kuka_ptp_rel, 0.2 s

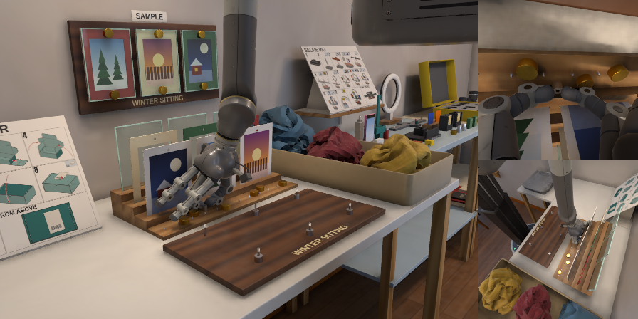R joints 17 74 -3 99 -41 -20 -42, 609 -135 22, 37 7 -93, 19 97 15, 9, tips 0 -18 158, 30 124 157, 0 14 161, -30 125 157. Torso joints 985. Camera 16 666 401, 50 -83 -25, -86 -51 -3

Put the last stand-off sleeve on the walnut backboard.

PTP_REL {A1 -0.03, A2 -0.03, A3 -0.03, A4 0.06, A5 0.07, A6 -0.06, A7 -0.02}
GRIP(0.0)
SET_thumb({thumb_x 0.0, thumb_y 0.6, thumb_z -1.0})
SET_index({index_x 0.0, index_y -6.1, index_z 4.5})
SET_middle({middle_x 0.0, middle_y -1.7, middle_z -1.9})
SET_ring({ring_x 0.0, ring_y -4.9, ring_z 4.2})
